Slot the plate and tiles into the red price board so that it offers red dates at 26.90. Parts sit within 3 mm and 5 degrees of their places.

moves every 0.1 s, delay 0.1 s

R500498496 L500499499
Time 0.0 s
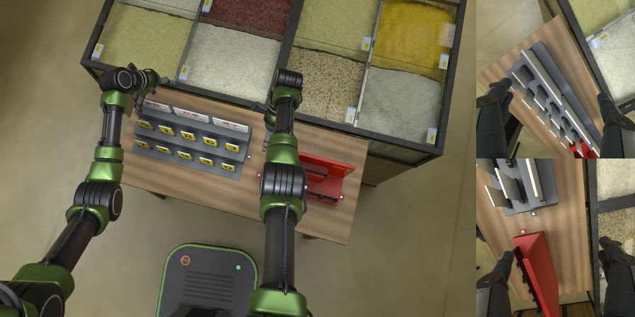C576 R523804358500600500538500593126t500425646i512574647m488574647e520715294 L422799387500600504580497560126t500575645i512426647m488426647e403740288

R500498497500502501500 L500499498
R500498498501505502500 L500498497
R501497499501510504500 L500498495501500500500
R502497499502515506500 L501497494
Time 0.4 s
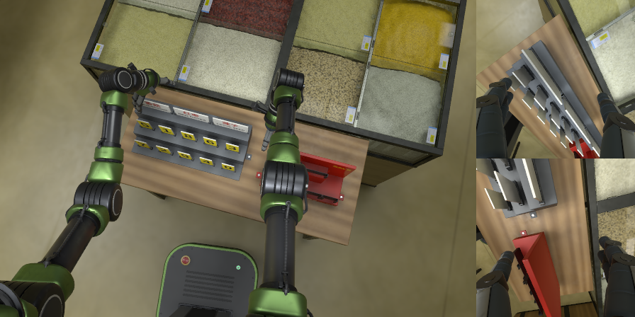C576 R523804359499600500541500591126t500425646i512574647m488574647e520715295 L422799387500600504580497560126t500575645i512426647m488426647e403740288

R504495501502519508500 L501497493501500500500
R507494502502521509500 L501496493502500500500
R511491504502521510500 L501496491
R514489504502521510500 L501496490502501500500
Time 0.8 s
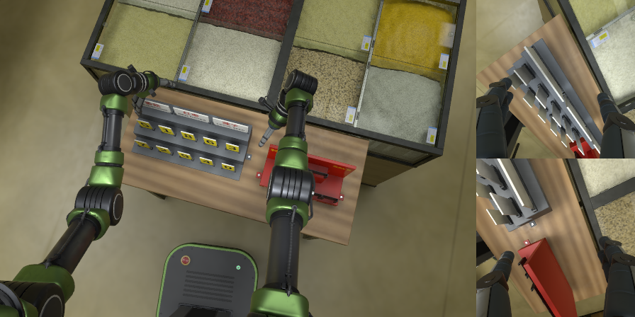C576 R525802361488599504563504578126t500425646i512574647m488574647e526718291 L422798385500600506580496559126t500575645i512426647m488426647e403743284

R518488504502521510500 L502496489502501500500
R522486503502521510500 L502496488502501500500
R527484503502521510500 L502496486502500500500
R532483501502521510500 L502496486503500500500
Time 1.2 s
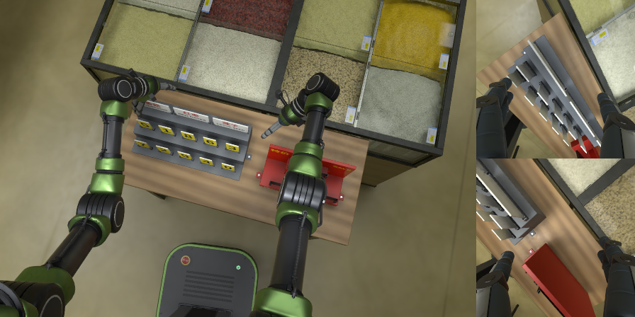C576 R532798363478597511580511559126t500425646i512574647m488574647e533721287 L423797381501600508581495559126t500575645i512426647m488426647e403746279

R536483499503521510500 L503497484503501500500
R541482496504521510500 L503497484503501500500
R545483493504521509500 L503497484503501499500
R549484489505521509500 L503497483
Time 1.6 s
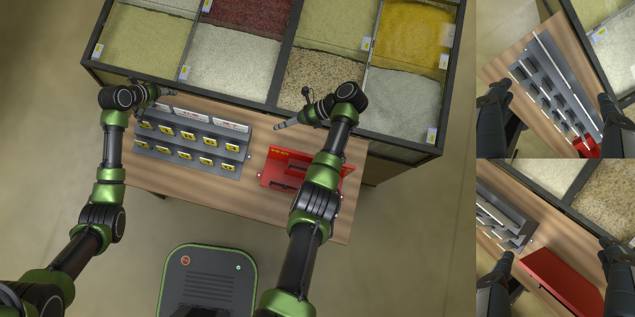C576 R546792363471593521591520537126t500425646i512574647m488574647e542726280 L424796376501599512581492558126t500575645i512426647m488426647e403750273

R551486485506520509500 L503497483502501500500
R553488480506520510500 L503498484502501500500
R552491476507520509500 L503499484503501500500
R552494472507520509500 L503499484
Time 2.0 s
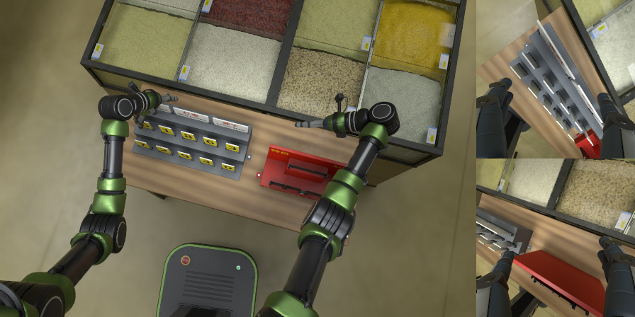C576 R565787357468588535595529516126t500425646i512574647m488574647e550732270 L425795371501599515582490557126t500575645i512426647m488426647e403753266

R549497469508520508500 L503499483502501500500
R546499466508520508500 L502498483502501500500
R542502463509520508500 L502499483502501500500
R538504462509520508500 L502499484502501499500
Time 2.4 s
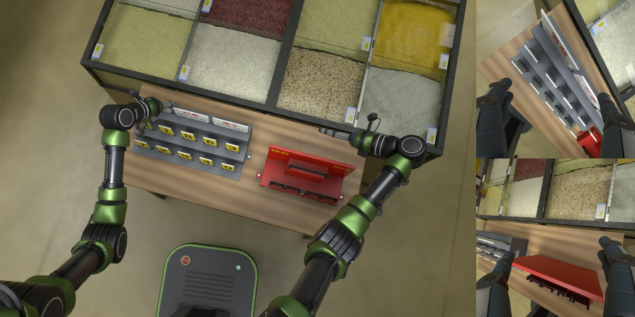C576 R582787346470580552593538496126t500425646i512574647m488574647e553739256 L426795365501598518583489555126t500575645i512426647m488426647e403755260

R534506461509520508500 L503500484502501499500
R531508461509520508500 L503500484502501500500
R527509460508520508500 L503499484502501500500
R523510460508520508500 L502499483502501500500
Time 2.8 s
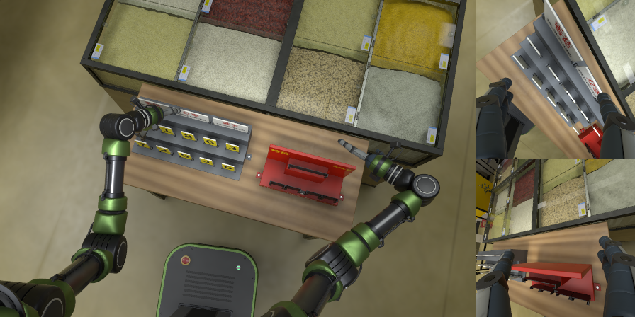C576 R594790332477571566585548479126t500425646i512574647m488574647e551746243 L428795359502598520583487554126t500575645i512426647m488426647e403757254

R520511460509520508500 L502499483502501499500
R517511460509521508500 L502500483502501500500
R515512461508521508500 L502500484502501500500
R512512462508520508500 L502499484502501500500
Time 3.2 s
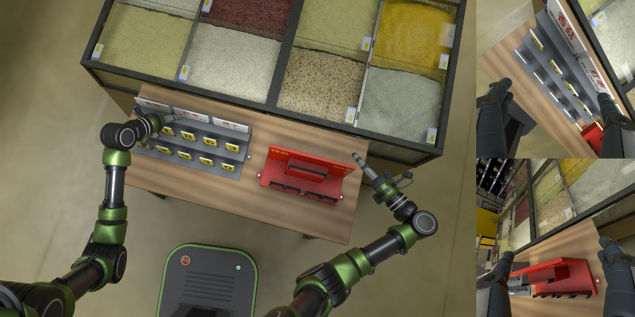C576 R601794319488562578572559464126t500425646i512574647m488574647e544752231 L429795354502597522584486553126t500575645i512426647m488426647e403758248

R510512462508520509500 L502499484
R508513462508520509500 L502499484501501499500
R506513462508521509500 L502498484502502499500
R504514462507521508500 L502498484
